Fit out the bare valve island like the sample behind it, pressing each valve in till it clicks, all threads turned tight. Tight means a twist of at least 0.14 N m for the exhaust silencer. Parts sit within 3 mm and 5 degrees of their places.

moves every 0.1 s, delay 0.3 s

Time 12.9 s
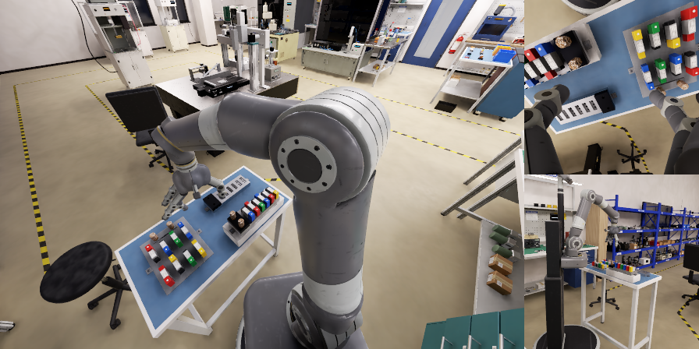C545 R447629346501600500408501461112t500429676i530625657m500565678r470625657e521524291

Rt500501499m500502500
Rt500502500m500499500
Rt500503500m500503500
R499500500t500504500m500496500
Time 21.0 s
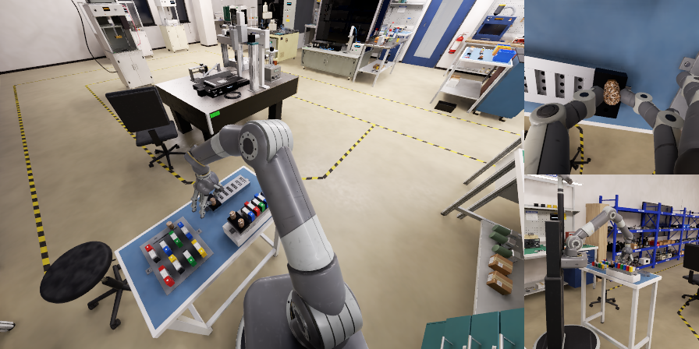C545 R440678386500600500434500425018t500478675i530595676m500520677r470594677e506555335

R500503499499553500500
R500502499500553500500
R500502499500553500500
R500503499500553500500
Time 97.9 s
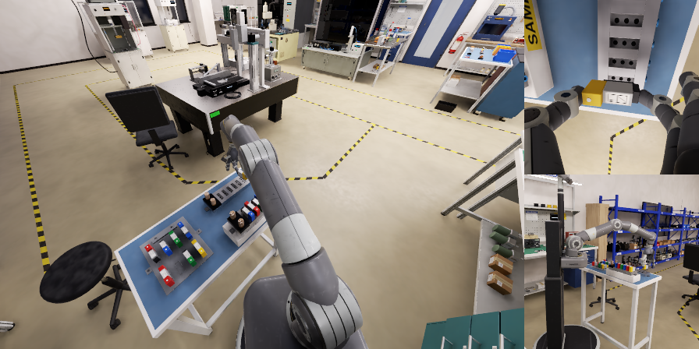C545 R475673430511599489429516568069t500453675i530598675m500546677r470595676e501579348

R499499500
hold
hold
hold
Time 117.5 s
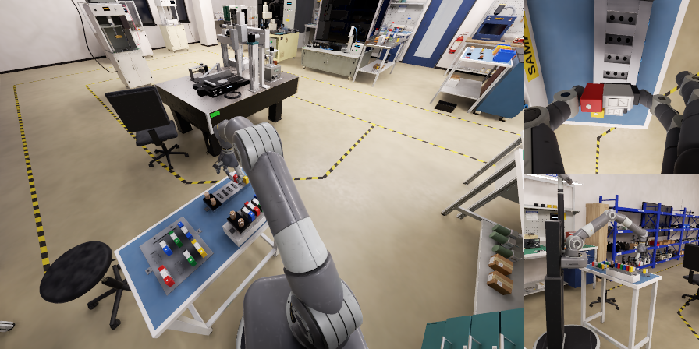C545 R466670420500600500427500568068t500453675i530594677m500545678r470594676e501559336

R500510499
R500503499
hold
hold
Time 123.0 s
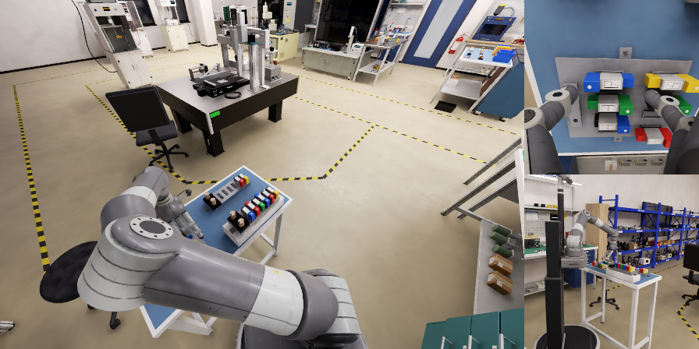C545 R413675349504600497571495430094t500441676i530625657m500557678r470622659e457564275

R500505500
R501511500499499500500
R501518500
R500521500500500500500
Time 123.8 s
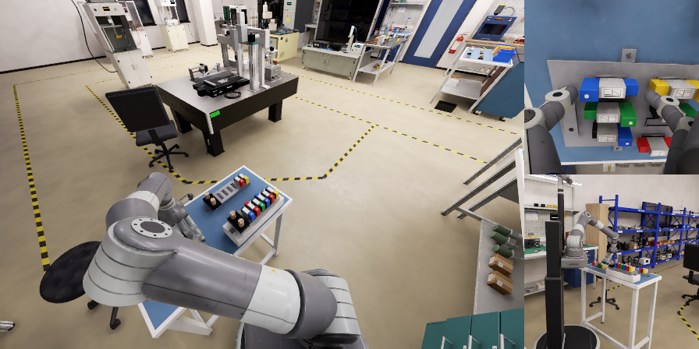C545 R413684349504600496572494431094t500441676i530625657m500557678r470622659e455568277

hold
R500499500
hold
hold
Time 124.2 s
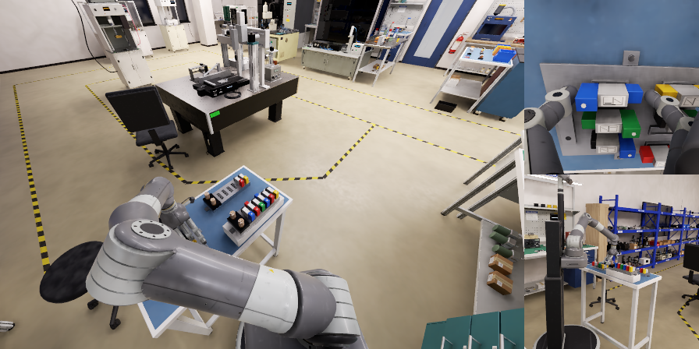C545 R413688349504600496572495431094t500441676i530625657m500557678r470622659e454570278

R500500500t500504500m500494500r500502498
R500501500
Rt500504500
R500501500t500503500m500495500r500503497
Rt500506500i500499501m500487499r500503497
R501498500t500524497i500496503m500461492r500500499
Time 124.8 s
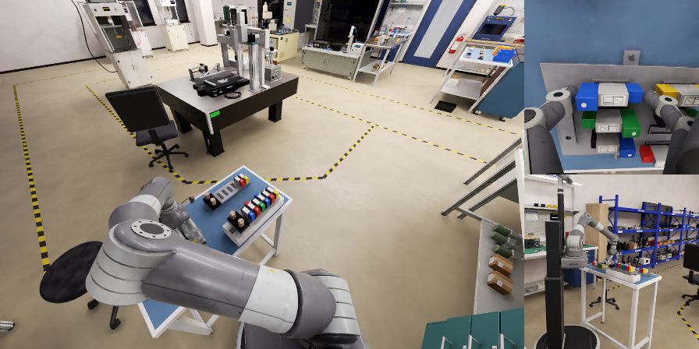C545 R413688349504600496572495431088t500443676i530625657m500554678r470622660e454570278

R501490500t500540492i500493506m500440480r500497503
R501479501500499500500t500547488i500493506m500436474r500494505
R502465504500495500500t500549487i500492506m500435472r500493505
R506457509500489500500i500492506r500493505
R513463518500476500500i500492506r500494504
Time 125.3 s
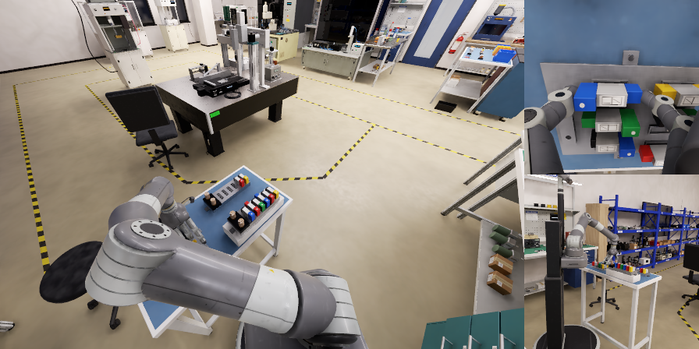C545 R413686349504600496572495431081t500444676i530621660m500549678r470618663e454569277

R519475526500464500500i500492505m500434472r500494504
R521485530500459500500i500492505r500494504
R521491531500457500500
R522495531500456499500i500494503r500497502
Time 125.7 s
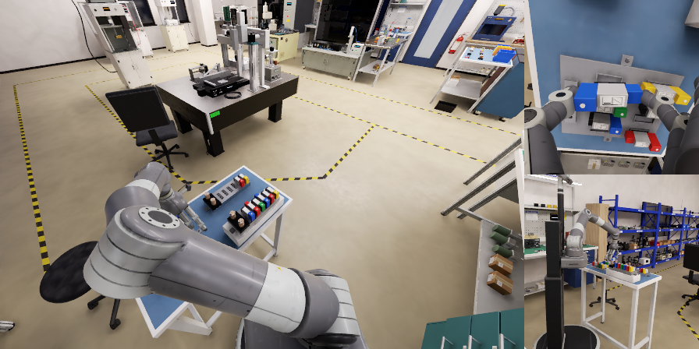C545 R416670353504600498585495447080t500445675i530612667m500549677r470611668e461559280

R522497530500457499500
R522498530500457500500i500495503
R522498530500456500500i500495502
R522499531500456500500
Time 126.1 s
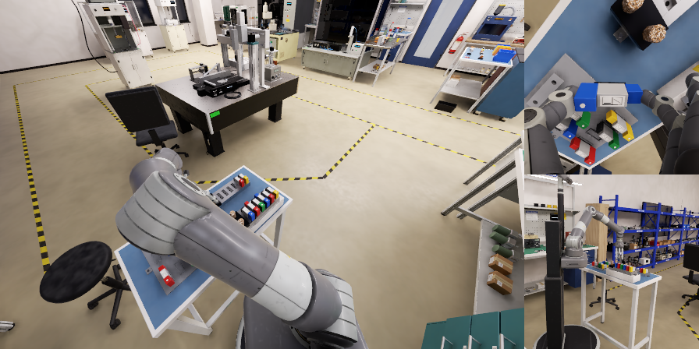C545 R426666367506600501599494510080t500445675i530604672m500549677r470605672e468553291

R522500531500457500500
R522499531500457500500i500497501
R523498531500456501500
R523500531500457501500
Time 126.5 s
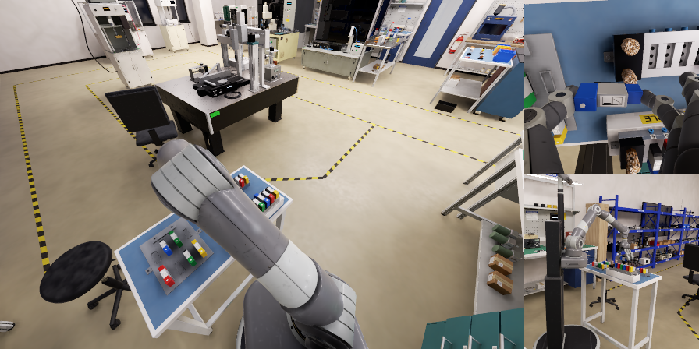C545 R435665381504600504570494571080t500445675i530597675m500549677r470604673e477550303

R523501531500457500500e519503525
R522501531500456500500
R522503531500457500500
R525506534500459500500
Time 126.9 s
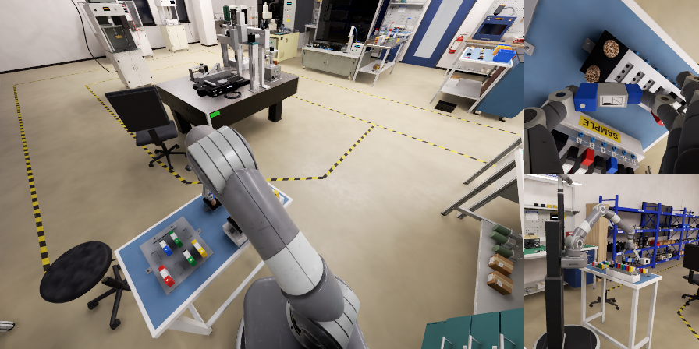C545 R445665395500600506510494599080t500445675i530595676m500549677r470604673e487549315

R525511535500462500500
R521519530500475500500
R517526523500489500500
R509525512
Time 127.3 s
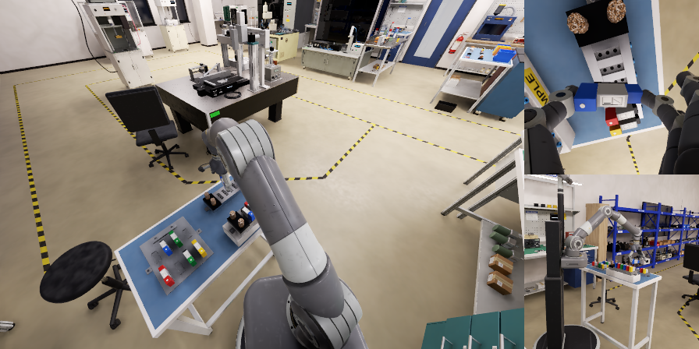C545 R456667409497600504446495584080t500445675i530595676m500549677r470604673e496553327

R503520504
R499510500
hold
hold
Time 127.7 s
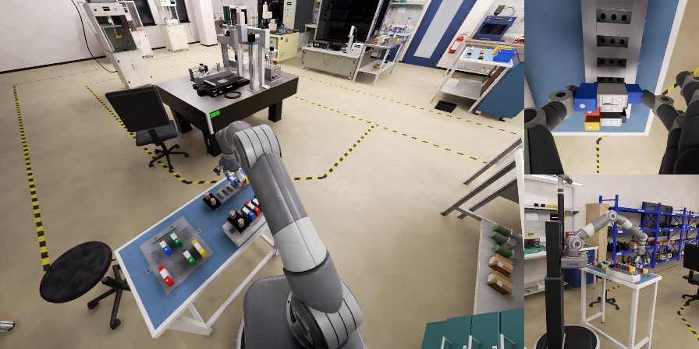C545 R463677419497600503428496569080t500445675i530595676m500549677r470604673e500561337

hold
hold
R500502500501499500500
R500504501
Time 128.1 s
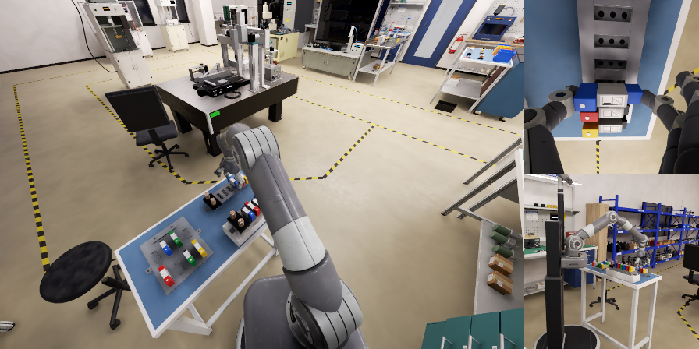C545 R463680420496600503428495569080t500445675i530595676m500549677r470604673e500563338

R500506501
R500508501
R500508500
R501509500
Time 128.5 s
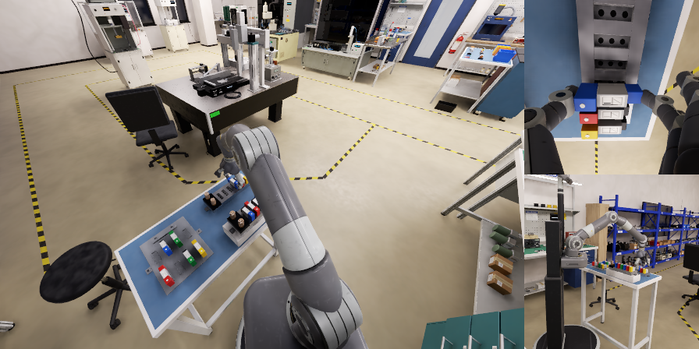C545 R463681420496600504427495569080t500445675i530595676m500549677r470604673e500563338

R501513500
R500513500
R500515500
R500514500
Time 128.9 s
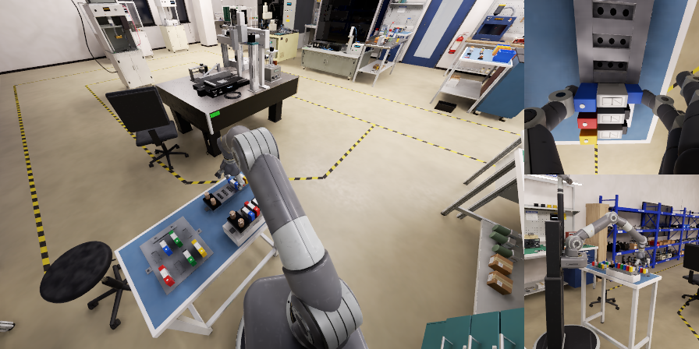C545 R463684420496600505427494569080t500445675i530595676m500549677r470604673e499564339

R500506500
R500498500
R501497500
R501497500
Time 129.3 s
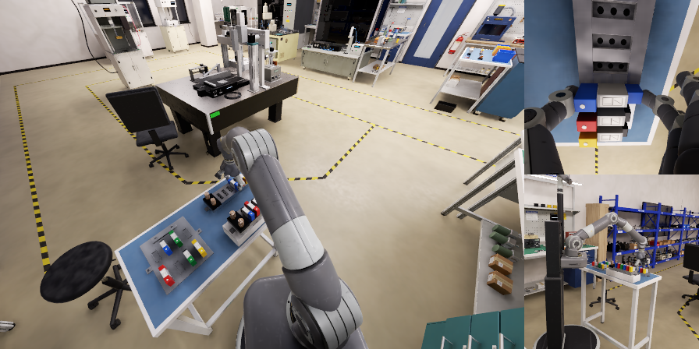C545 R463685421497600504427495569080t500446675i530595676m500549677r470604673e498566341

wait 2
R500498500t500525497m500463492
Rt500501500m500499500
R500499500t500499500m500501500
R500500500t500498500m500502500
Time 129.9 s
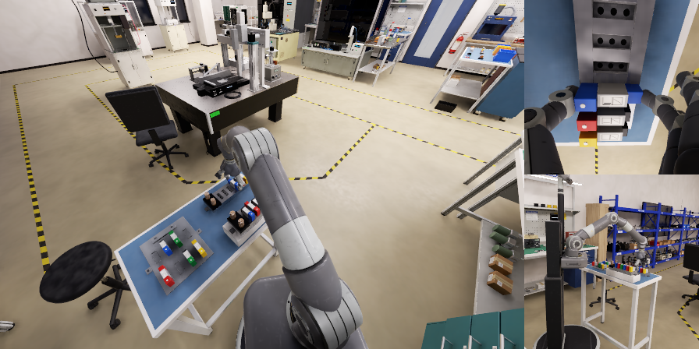C545 R463684420497600504427495569081t500445675i530595676m500549678r470604673e499564339

Rt500497500m500503500
R500499500t500493500i500509496m500508500r500506496
Rt500488500i500519490m500513500r500511493
R501501499t500491500i500520489m500510500r500511492
Rt500496500i500516489m500505500r500510492
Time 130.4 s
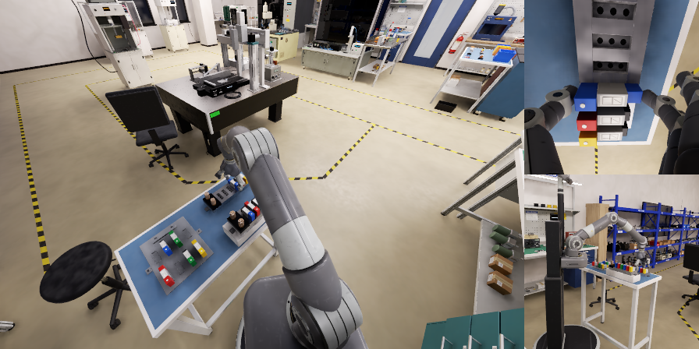C545 R463684420496600504427494569087t500442675i530595676m500552678r470604673e499564339

Ri500511491r500510492
R500500500t500501500i500509493r500509492
Ri500507494
R500499500t500506500i500505496m500496500r500504497
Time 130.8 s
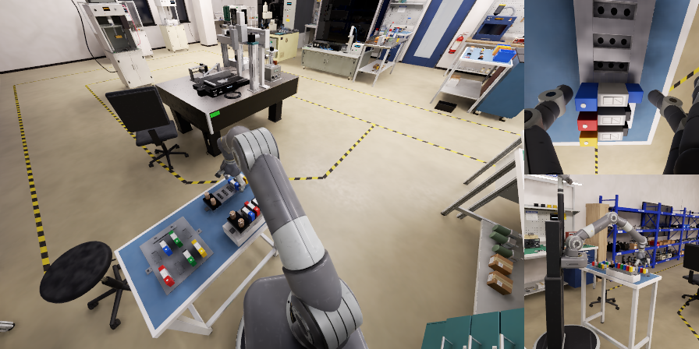C545 R463684420496600504427494569107t500433676i530613667m500563678r470614666e499564339

R500491500t500513500i500502498m500488500
R499481499t500511501i500498501m500483500r500498502
R497469492t500500501i500499500m500498500r500499500
R494462482t500504500i500501499m500498500
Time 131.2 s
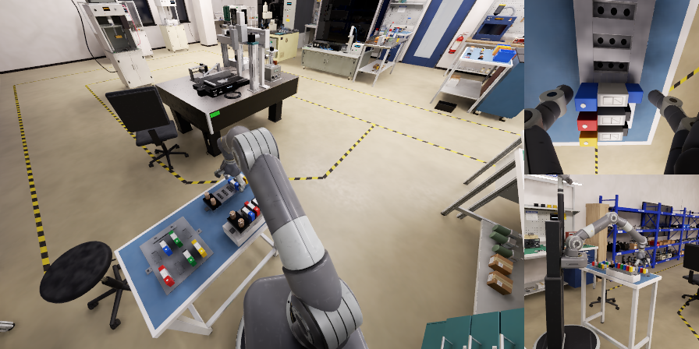C545 R463684420496600504427495569105t500434676i530624658m500563678r470624658e499564339

R488468464t500511500i500499501m500477497r500499501
R482479450t500530496i500496503m500450487r500497503
R479488444t500502499i500501500m500503500r500501499
R479494442t500498500m500517503
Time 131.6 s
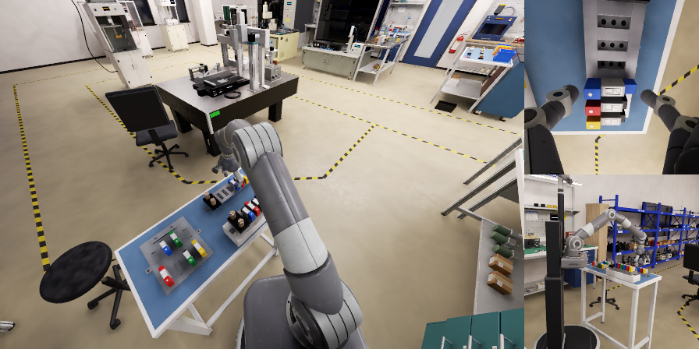C545 R461672416496600505427494569089t500441677i530623658m500553678r470623658e501556333

R479498441t500487501m500531506
R479500441499500500500m500514501r500502499e494483468
R479500442
R479500442
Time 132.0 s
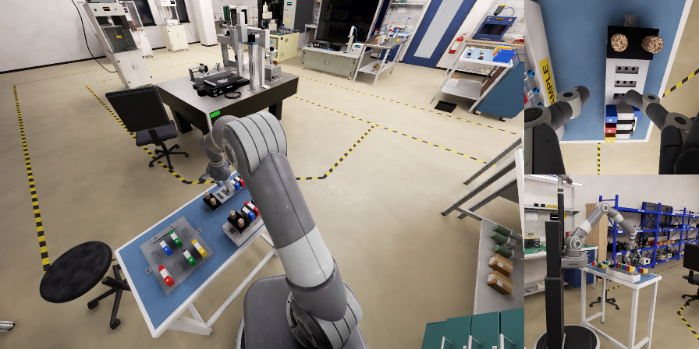C545 R453665392496600505427494569061t500454675i530625657m500538677r470623658e500543318

R480500442
R479500442
R479501442499500500500
R479502442
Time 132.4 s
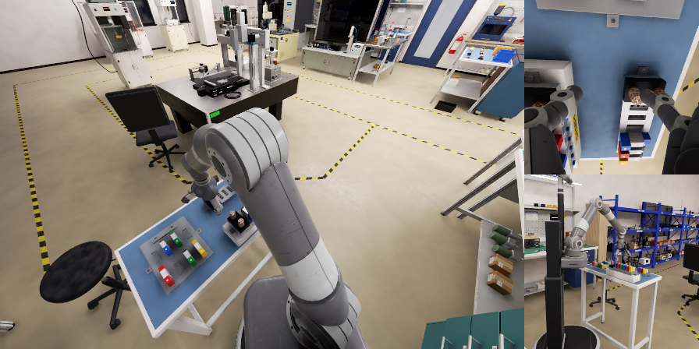C545 R443665366496600505428494569081t500447676i530623658m500551678r470625656e498536304

R480504444
R481508447
R485513457
R489518469
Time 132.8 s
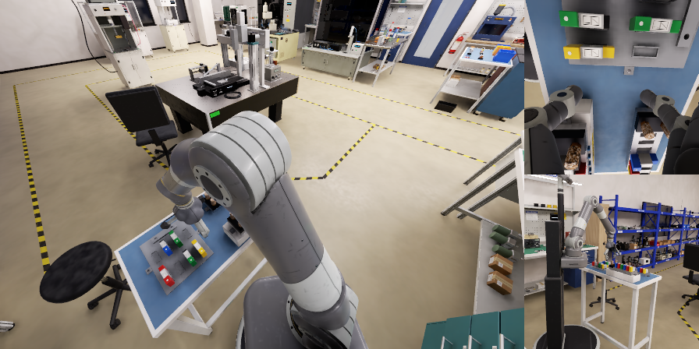C545 R434666340496600504428494569082t500447676i530623658m500551678r470625657e497532293

R494520483
R498518493
R500510499
hold
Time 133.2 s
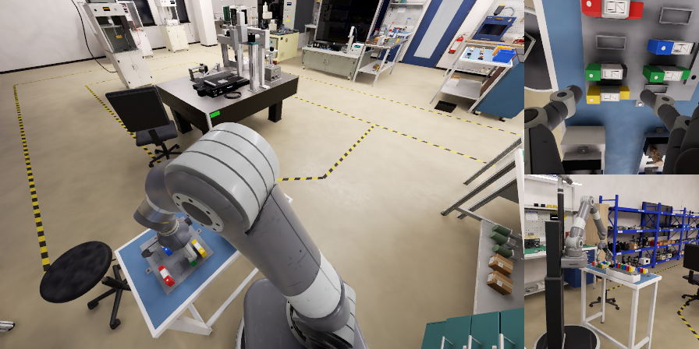C545 R427671321496600504428494569082t500447676i530623658m500551678r470625657e492533287

hold
hold
R500505501
R500511501
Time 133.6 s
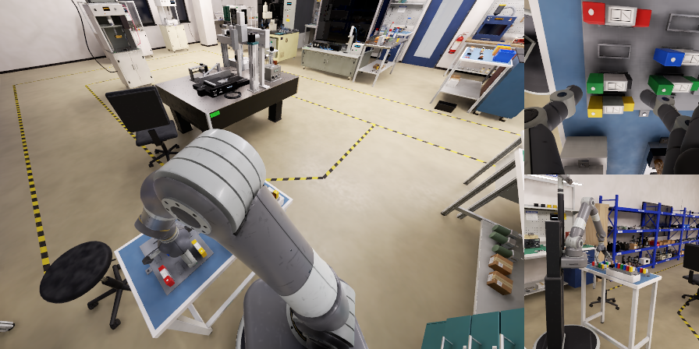C545 R426677319496600504428495569082t500447676i530623658m500551678r470625657e489535287

R500517501
R500521500
R500519500
R500514500
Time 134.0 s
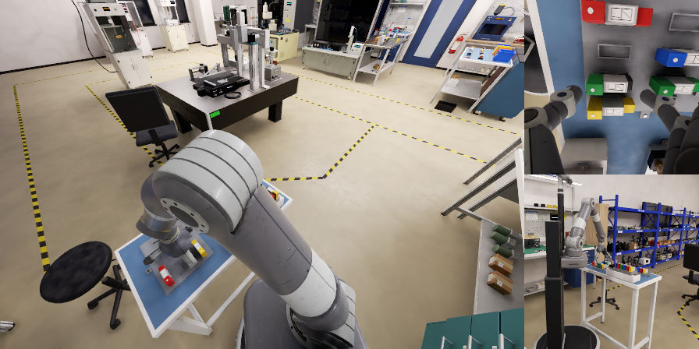C545 R426679319496600504428495569082t500447676i530623658m500551678r470625657e488536288

R500507500500500500500
hold
hold
hold
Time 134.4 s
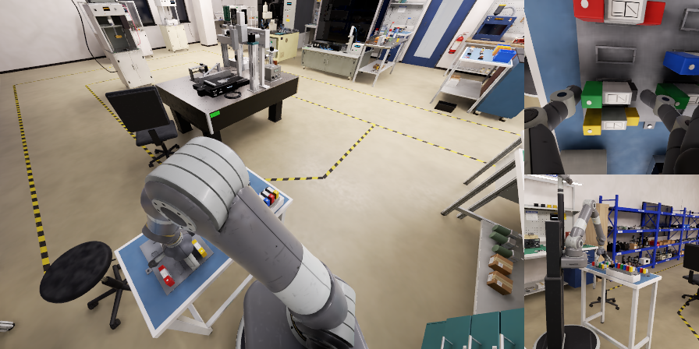C545 R426687319496600504428495569082t500447676i530623658m500551678r470625657e483540290

hold
R500500500t500505500m500495500
R500501500
Rm500495500
R500501500t500505500m500495500
Rt500507499i500501499m500489498
R501498500t500524496i500498502m500463491r500496503
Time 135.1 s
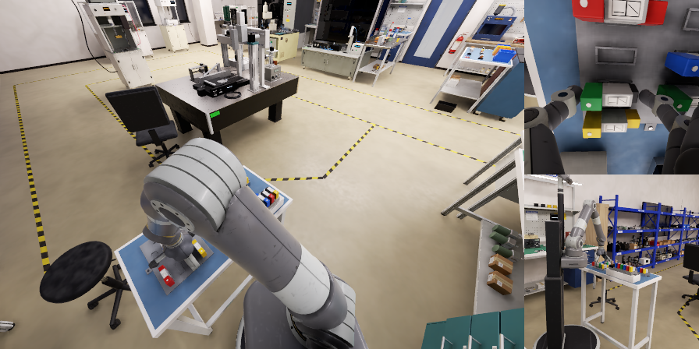C545 R426688319496600504428495569076t500449676i530623658m500548678r470625657e483540290

R501490500t500539488i500494505m500442477r500493506
R500481501t500545485i500491507m500437471r500492507
R501468503t500547484i500491507m500436470r500492506
R503459509i500494505r500492506
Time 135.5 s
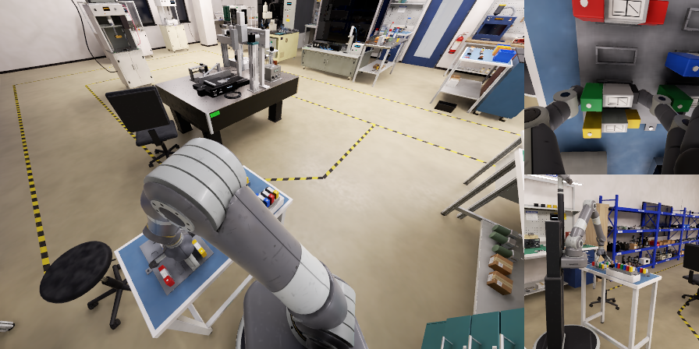C545 R426687319496600504428495569070t500452676i530622660m500545678r470622659e483540290

R509461525i500497502r500492506
R515471543r500492505e517493507
R518483554i500499501r500492505
R519491556t500545485i500497502r500496502
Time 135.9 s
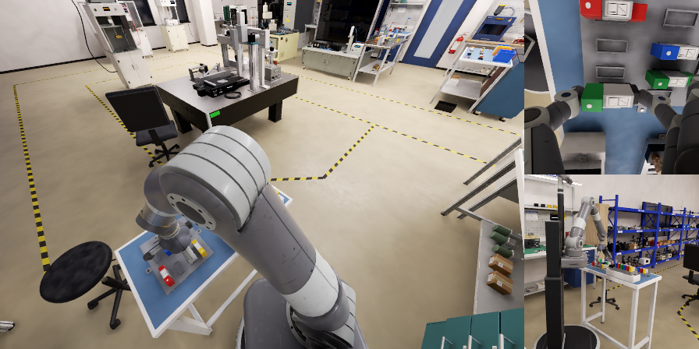C545 R427672322496600504427494569068t500453675i530610669m500545678r470613667e491534288

R520496558i500498501r500495503
R520499558i500499500r500495503
R519500558
R520500557
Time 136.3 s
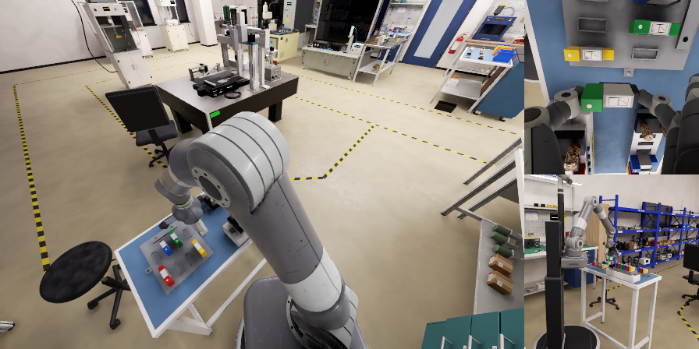C545 R435665346496600503428495569068t500453675i530607671m500545678r470605671e497533294

R520500558
R520500558
R520501557
R519503556
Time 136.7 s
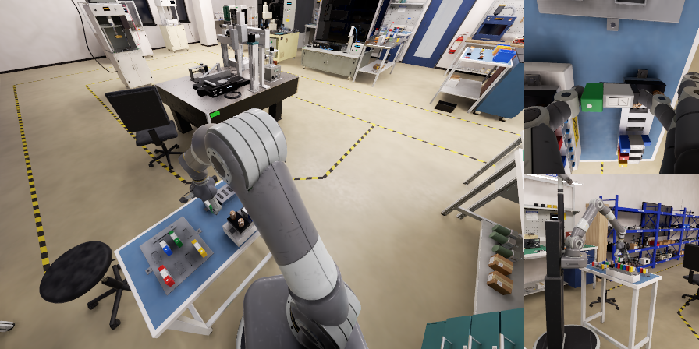C545 R444665372496600503428495569068t500453675i530602674m500545678r470601674e498537306

R518508555
R517514550
R513521537
R508525524
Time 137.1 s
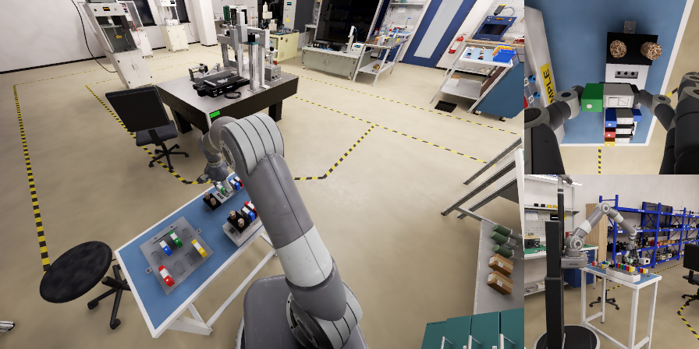C545 R453666397496600503427495569068t500453675i530602674m500545678r470601674e499546320

R503523511
R501518503
R500509499
hold
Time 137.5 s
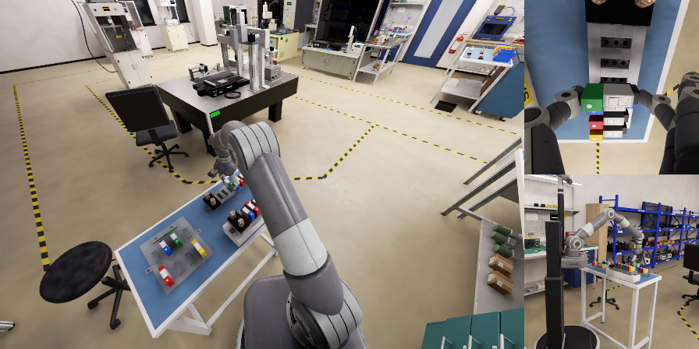C545 R458676412497600503428496569068t500453675i530602674m500545678r470600674e499557333

hold
hold
R500502500
R501505500500500499500
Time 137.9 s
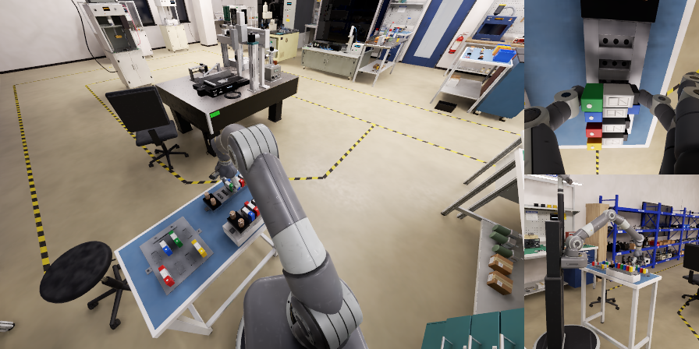C545 R458680412496600504428495569068t500453675i530602674m500545678r470600674e498559335

R501507500
R500507500
R500507500
R500509500
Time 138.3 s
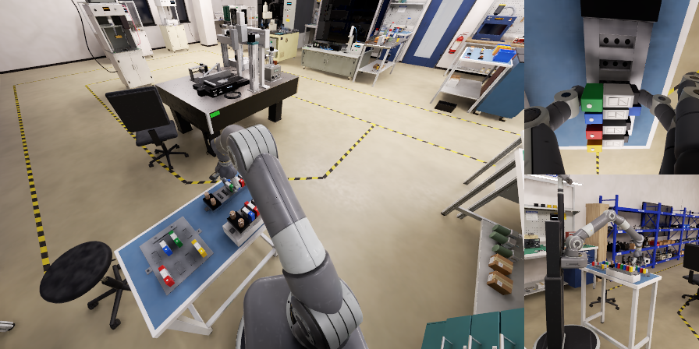C545 R458682412497600503427496569068t500453675i530602674m500545678r470600674e498560335

R500511500
R500513500
R500516500
R500515500
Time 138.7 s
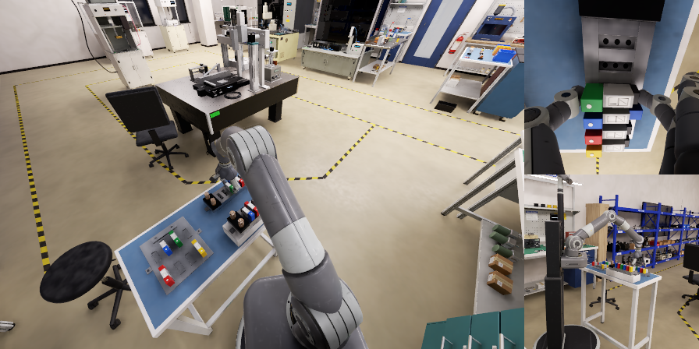C545 R458684413497600504428495569068t500453675i530602674m500545677r470600674e497561336

R500506500
R500498500
R500497500
R500497500
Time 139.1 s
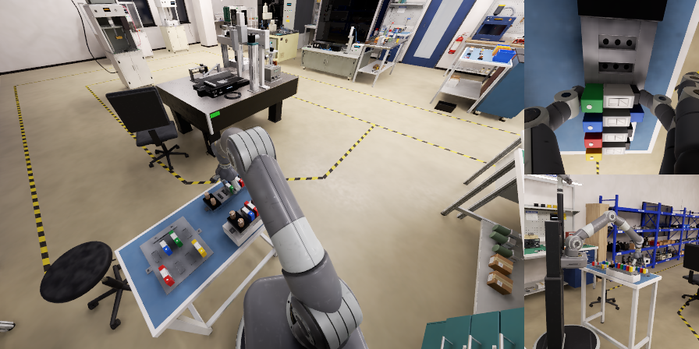C545 R458685413497600504428495569068t500454675i530602674m500545677r470600674e496562337

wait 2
R500498500t500524495i500503498m500464491
Rt500501500i500501500m500499500
R500499500t500499500m500501500e496500498
R500500500t500498500m500502500
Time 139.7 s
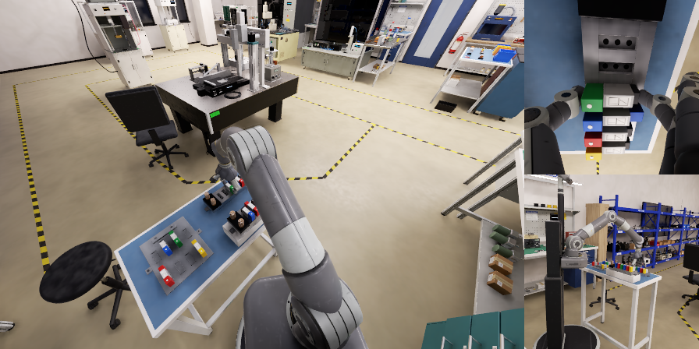C545 R458684412497600504428495569068t500453675i530602674m500545677r470600674e497561336

Rt500497500m500503500
R501498500t500493500i500507496m500507500r500507496
R501489499t500488500i500513491m500511500r500514491
R499480496t500491500i500511492m500508500r500518488
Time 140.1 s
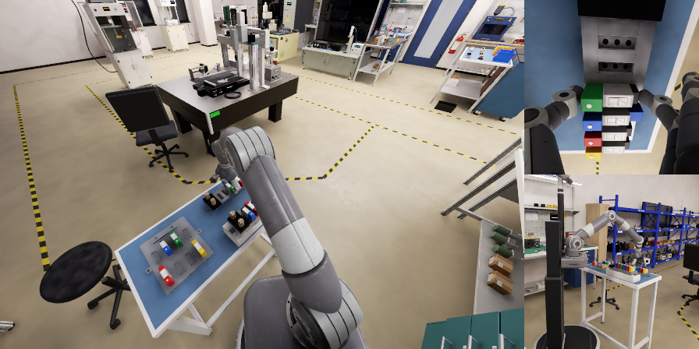C545 R458684413497600504428495569074t500450675i530602674m500548678r470600674e496561335

R493473483i500510493r500516488
R486470468t500499500i500511491
R479476454i500510492r500506495
R475487445
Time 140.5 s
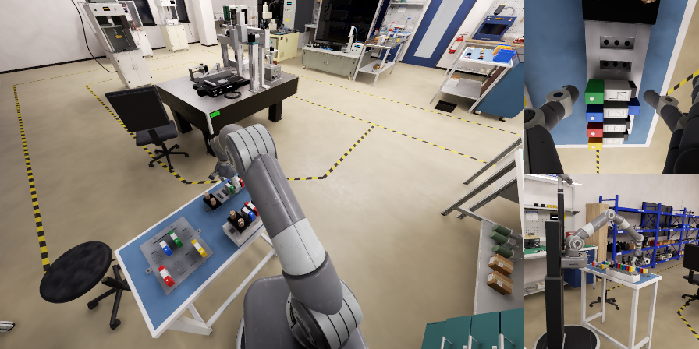C545 R458678411497600504428495569093t500441675i530613667m500557678r470615665e497559333

R473495442r500505496
R473498441i500503497r500503497
R473499440r500502498
R474500440
